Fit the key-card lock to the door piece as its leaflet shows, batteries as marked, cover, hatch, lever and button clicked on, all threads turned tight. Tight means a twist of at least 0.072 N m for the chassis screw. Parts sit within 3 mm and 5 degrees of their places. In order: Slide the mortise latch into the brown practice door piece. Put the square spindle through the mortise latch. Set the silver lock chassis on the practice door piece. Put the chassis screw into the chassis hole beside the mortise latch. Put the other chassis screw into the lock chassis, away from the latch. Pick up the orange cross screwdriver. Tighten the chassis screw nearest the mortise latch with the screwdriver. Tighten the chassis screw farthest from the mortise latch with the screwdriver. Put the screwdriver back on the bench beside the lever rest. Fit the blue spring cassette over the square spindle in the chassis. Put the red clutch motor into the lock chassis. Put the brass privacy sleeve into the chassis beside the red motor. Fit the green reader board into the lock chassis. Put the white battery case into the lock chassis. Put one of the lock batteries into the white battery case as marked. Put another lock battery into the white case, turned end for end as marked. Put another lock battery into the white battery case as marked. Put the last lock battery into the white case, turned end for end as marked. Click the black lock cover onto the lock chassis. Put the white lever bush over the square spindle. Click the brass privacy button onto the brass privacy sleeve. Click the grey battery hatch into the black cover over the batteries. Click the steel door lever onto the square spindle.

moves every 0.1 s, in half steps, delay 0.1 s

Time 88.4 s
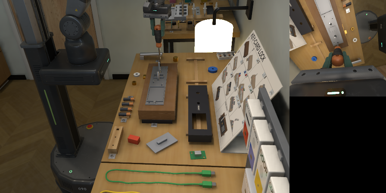C534 R503625549500600501412500548031e434511576

R498504500498618500500
R498504498500610500500
R498504498500572500500
hold
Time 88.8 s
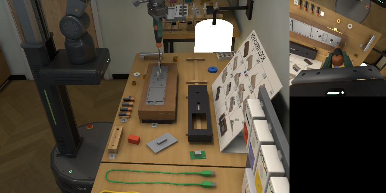C534 R503625549500600500468500595031e434511576

R498504500498506500500
hold
hold
R498496500500496500500
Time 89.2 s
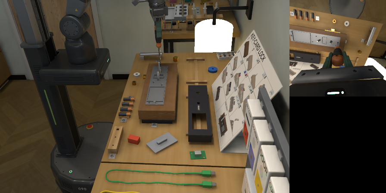C534 R503625549500600500489500599031e433511576

R498488500500484500500
R498486500498446500500
R500490500498408500500
R500496500500390502500
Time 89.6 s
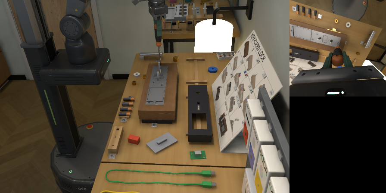C534 R503623549500600500479500598031e432510576

R500498500500386502500
R500500500500384500500
R498498500502384500500
R498498500502386500500
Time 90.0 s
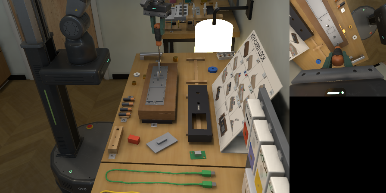C534 R503623549500600500415500553031e432510576

R500500500500386500500
R500500500500386500500
R498500502500384500500
R498498502500384500500
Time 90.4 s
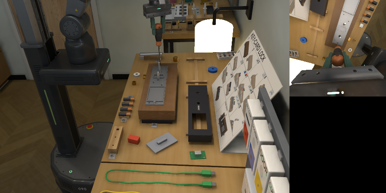C534 R503623548500600500404500472031e433510576

R498498500500386500500
R498500500500386500500
R498500500500386500500
R498500502500384500500
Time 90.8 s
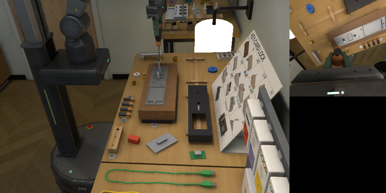C534 R503623549500600500467500406031e433510576

R498498502500384500500
R498498500500386500500
R498498500500386500500
R498500500500384500500
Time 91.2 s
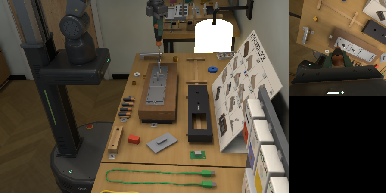C534 R503623549500600500549500413031e433510576

R498500500500384500500
R498500500500386500500
R498500500500394498500
R498508500500432498500
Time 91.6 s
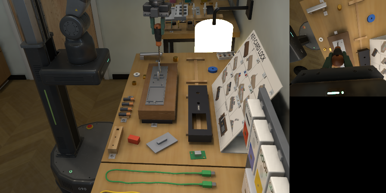C534 R503623549500600500598500479031e433510576

R498514500500482500500
R498510500500542500500
R498504500500590500500
R500504500500612500500
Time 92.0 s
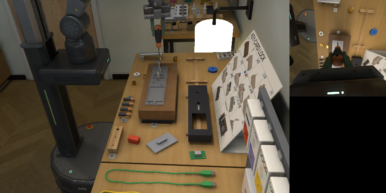C534 R503625549500600500600500496031e433511576

R500504500500618500500
R500504500500618500500
R500504500500618500500
R500504500500618500500
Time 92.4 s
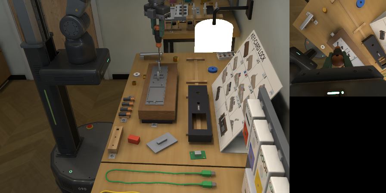C534 R503625549500600500564500424031e434511576

R500504500500620500500
R498504500500620500500
R498504498500618500500
R498504498500618500500
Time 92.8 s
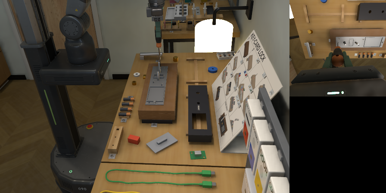C534 R503625549500600500484500401031e434511576

R498504498500618500500
R498504500498618500500
R498504500498618500500
R498504498500618500500
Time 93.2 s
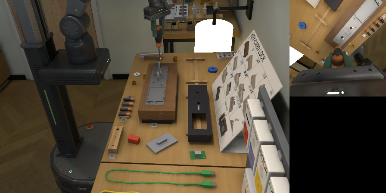C534 R503625549500600500415500447031e434511576

R498504498500618500500
R498504498500620500500
R498504500498620500500
R498504500498618500500
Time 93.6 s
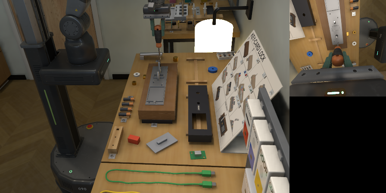C534 R503625549500600501402500518031e434511576

R498504500500618500500
R498504498500618500500
R498504500500610502500
R498504500500572502500
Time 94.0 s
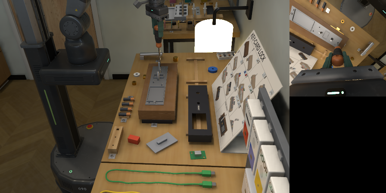C534 R503625549501600500459500591031e433511576

hold
hold
hold
R498496500500496500500
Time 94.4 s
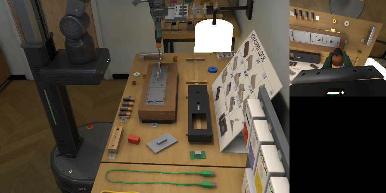C534 R503625549500600500489500599031e434511576

R498490500500484500500
R500486500498446500500
R500490500498408500500
R498494500500390500500
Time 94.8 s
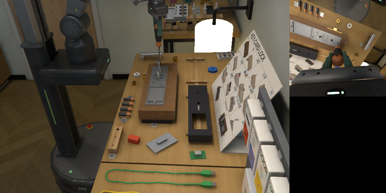C534 R503623549500600500462501592031e433510576

R498498500500386502500
R498500500500386500500
R500500502500386500500
R500498500500384500500
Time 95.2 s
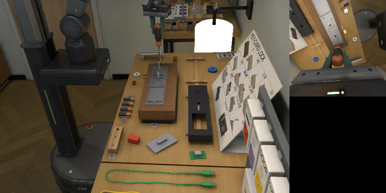C534 R503623549500600500406500534031e432510576

R498498500500384500500
R498500500500386500500
R498500502500386500500
R498500502500384500500
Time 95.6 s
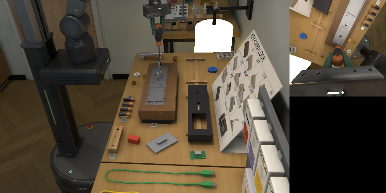C534 R503623549500600500408500462031e432510576

R498498500500384500500
R498498500500386500500
R498500500500386500500
R498500500500386500500
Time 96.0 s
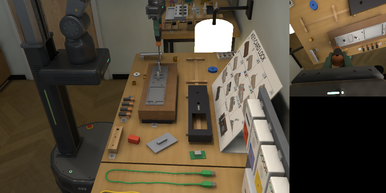C534 R503623549500600500477500403031e432510576

R498500500498384500500
R498498500498384500500
R498498502500386500500
R498500500500386500500
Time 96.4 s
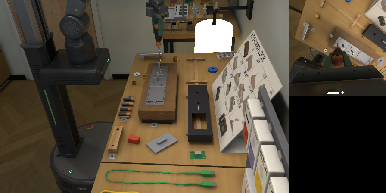C534 R503623549500600500558500419031e433510576

R498500500500384500500
R498500500500384500500
R500500500500394500500
R498506500500432500500
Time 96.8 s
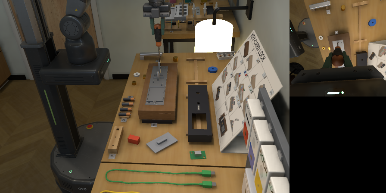C534 R503623549500600500598500479031e433510576

R498512500500482500500
R498510500500542500500
R498504500500590500500
R498504500500614500500
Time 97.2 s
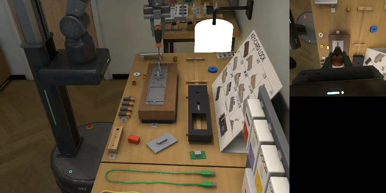C534 R503625549500600500599500487031e434511576

R500504500500618500500
R500504500500618500500
R500504500500618500500
R498504500500618500500
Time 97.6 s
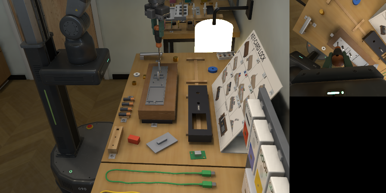C534 R503625549500600500556500417031e434511576

R500504500500618500500
R500504500500618500500
R500504500500618500500
R498504500500618500500
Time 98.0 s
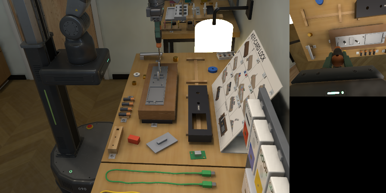C534 R503625549500600500474500403031e434511576

R498504500500620500500
R498504498500620500500
R498504498500618500500
R498504500500618500500
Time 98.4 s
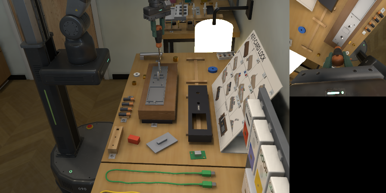C534 R503625549500600500410500456031e434511576

R498506500500618500500
R498506500500618500500
R498506500500618500500
R498506500500618502500
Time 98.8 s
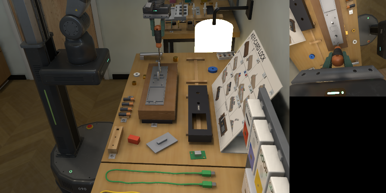C534 R503625549501600500408500539031e434511576

R498506500500618502500
R498506500500620502500
R498506500500612500500
R498506500500570500500
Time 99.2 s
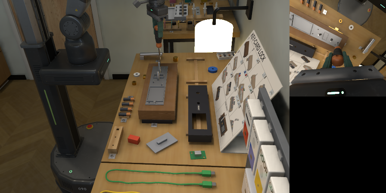C534 R503625549500600500468500595031e434511576

R498506500500528500500
hold
hold
R498496500500496502500
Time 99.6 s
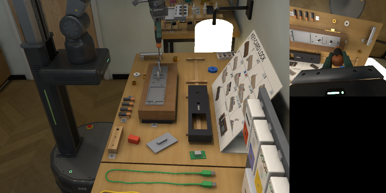C534 R503625549501600500489500599031e434511576

R498490500500482502500
R498486500500446500500
R500490500500408500500
R500494500500390500500
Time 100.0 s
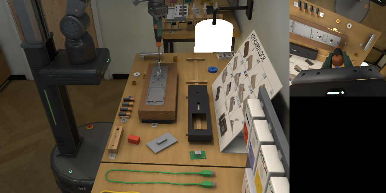C534 R503623549500600500462500593031e433510576

R500498500500386500500
R498500500500386500500
R498500502500386500500
R498500502500384500500
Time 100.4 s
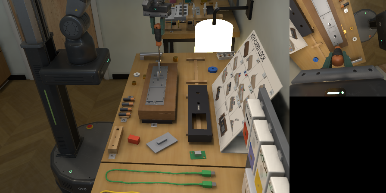C534 R503623549500600500410500544031e433510576

R498498500500384500500
R498498500500386500500
R498500500500386500500
R498500500500384500500
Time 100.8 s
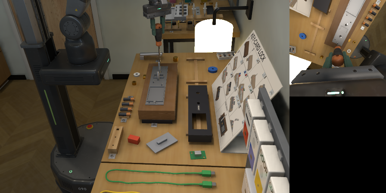C534 R503623549500600500412500452031e433510576

R498500500500384500500
R498498500500386500500
R498500500500386500500
R498500500500386500500
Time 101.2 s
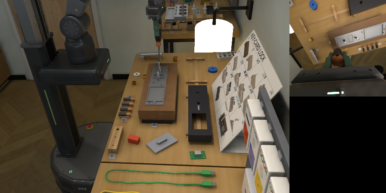C534 R503623549500600500477500403031e433510576

R498500500500386500500
R498498500500384500500
R498498500500384500500
R500500500500386500500
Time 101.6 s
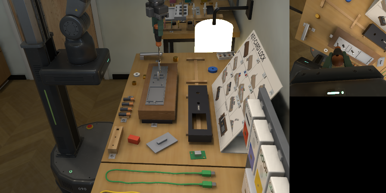C534 R503623549500600500558500419031e433510576

R500500500500386500500
R498498500500384500500
R498500500500392498500
R498508500500432498500
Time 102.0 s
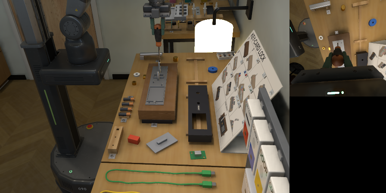C534 R503624549500600500599500489031e433510576

R498514500500482500500
R498510500500542500500
R498504502500590500500
R500504502500612500500
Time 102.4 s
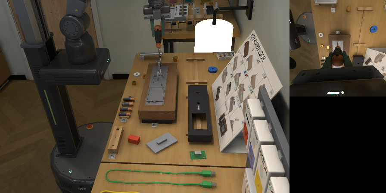C534 R502625549500600500599500487031e434511576

R500504500500616500500
R500506500500616500500
R500506500500616500500
R500506500500618500500
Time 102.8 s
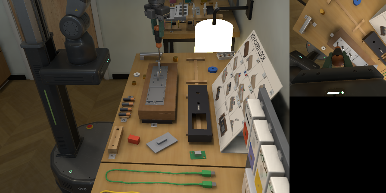C534 R503625549500600500557500418031e434511576

R500506500500618500500
R498506500500616500500
R498506500500616500500
R498506500500618500500
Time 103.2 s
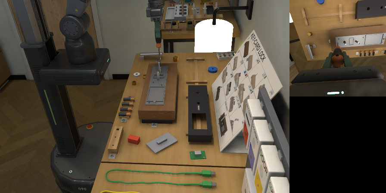C534 R503625549500600500477500403031e434511576

R500506498500618500500
R500506498500616500500
R498506500500616500500
R498506500500618500500
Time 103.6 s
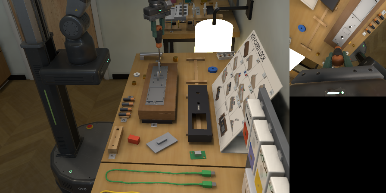C534 R503625549500600500412500452031e434511576

R498506500500618500500
R498506500500618500500
R498506500500616500500
R498506500500616500500
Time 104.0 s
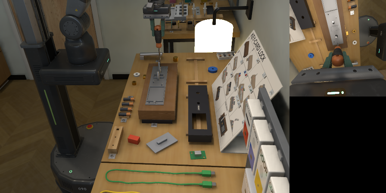C534 R503625549501600500406501534031e434511576

R498506500500614502500
R498506500500598502500
R498506500500582500500
R498506500500574500500
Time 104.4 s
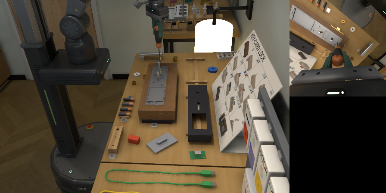C534 R503625549500600500454500589031e434511576

R498506500500568500500
R498506500500546502500
hold
hold
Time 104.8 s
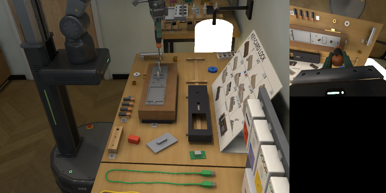C534 R503625549500600500488500599031e434511576

hold
R498502500500498500500
R498498500500492500500
R498490500
R498482498500496502500
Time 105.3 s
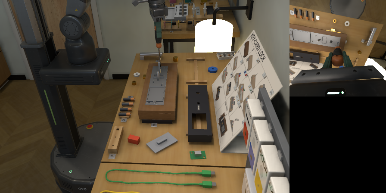C534 R503625549501600500486500599031e433511576

R497474496500494500500
R499470492500486500500
R497458482500466500500
R495448470500446500500
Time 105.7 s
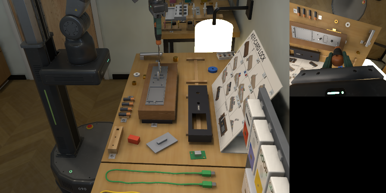C534 R502620548500600500480500598031e431510576

R493450457500426500500
R491462449500410500500
R493480444500402500500
R491496445500400500500
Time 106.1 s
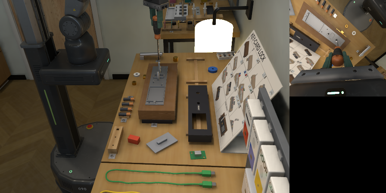C534 R501611539500600500434500575031e427509575

R493504444498400500500
R493508444498400500500
R491508445500400500500
R491508445500400500500
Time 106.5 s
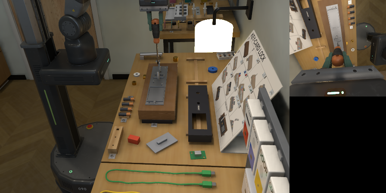C534 R500611529500600500402500521031e430510571

R491508445498400500500
R491508445498400500500
R491508445500402500500
R491508445500402500500
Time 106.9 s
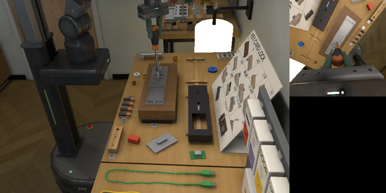C534 R498613515500600500418500442031e433511566

R493508446500400500500
R493508446498400500500
R491510445498400500500
R491510445500400500500
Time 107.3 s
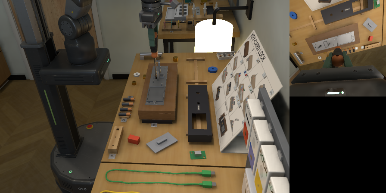C534 R497615503500600500477500403031e437514560

R491508447500400500500
R491508447500400498500
R491508447500400498500
R491510447498402500500
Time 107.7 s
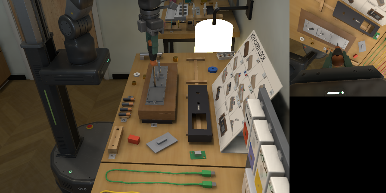C534 R495617491500600501548500412031e441516553

R492508451498408500500
R493506457500420500500
R495504468500440500500
R497502480498462498500
